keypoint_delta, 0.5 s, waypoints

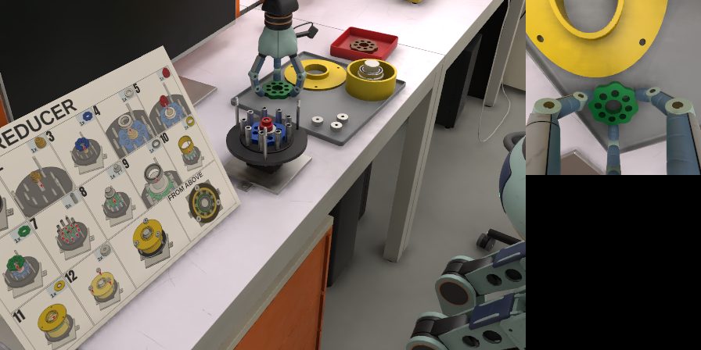R 32 638 1154, 0 100 0, -2 0 -100, 67, tips 0 -40 147, 37 21 146, -36 21 146. Base. Camera 657, 0 61 79, 100 0 0

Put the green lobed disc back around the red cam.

R495429457503499485499499515t500509498i489494498m511494498 B500500500
